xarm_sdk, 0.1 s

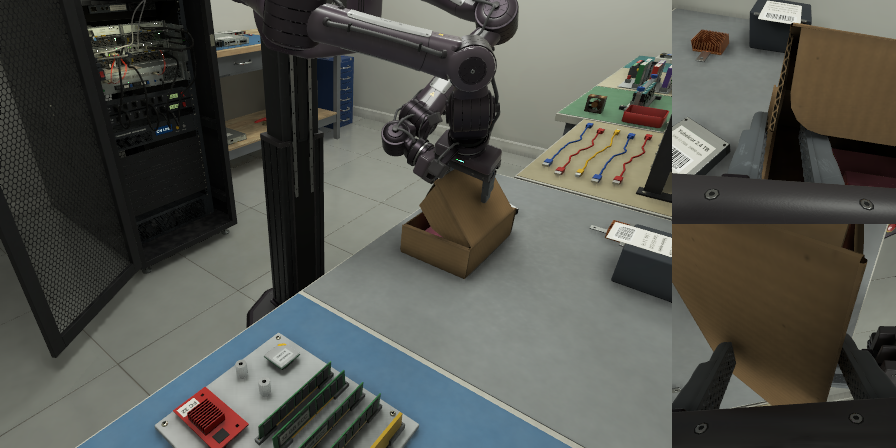R 538 -14 130, -22 43 -87, -97 -20 14, 77. L 498 69 96, 92 23 -31, 25 -97 4, 24. Base. Camera 1017 -733 520, -67 54 -50, 63 78 0
right.set_servo_cartesian([537.7, -14.0, 130.4, 170.9, 27.7, -82.5])
right.set_gripper_position(597)
left.set_servo_cartesian([497.9, 68.6, 96.0, 173.1, -71.9, 21.3])
left.set_gripper_position(188)
base.move(0.0, 0.0, 0.0)

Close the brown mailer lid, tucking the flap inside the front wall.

right.set_servo_cartesian([537.8, -15.1, 129.1, 170.9, 27.5, -82.4])
right.set_gripper_position(594)
left.set_servo_cartesian([466.0, 64.0, 106.3, 172.1, -72.1, 22.7])
